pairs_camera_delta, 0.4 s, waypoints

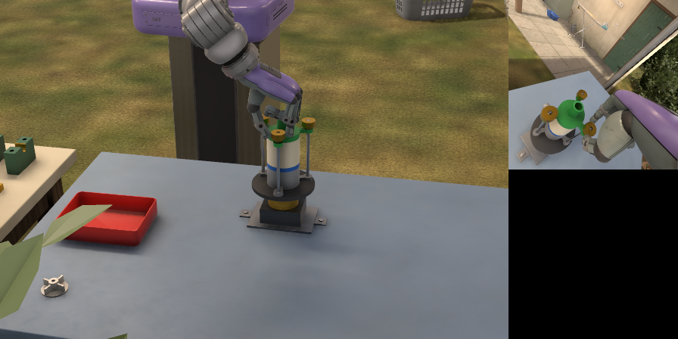R 40 -66 1311, 1 88 48, 100 -5 7, 7, tips 14 29 121, 15 68 123, 7 33 77, -8 29 70, -17 30 60. Base. Camera 1561, -2 -88 -47

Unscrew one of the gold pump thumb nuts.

position x=+0 y=+0 z=+0 rotation rx=+0.3 ry=+48.1 rz=+25.4 grip=+4 thumb thumb_x=+1 thumb_y=+0 thumb_z=+0 index index_x=-1 index_y=+3 index_z=+0 middle middle_x=+0 middle_y=+4 middle_z=+10 ring ring_x=-1 ring_y=+2 ring_z=+8 little little_x=-1 little_y=+2 little_z=+11 | base forward=+0 left=+0 turn_left=+0.0
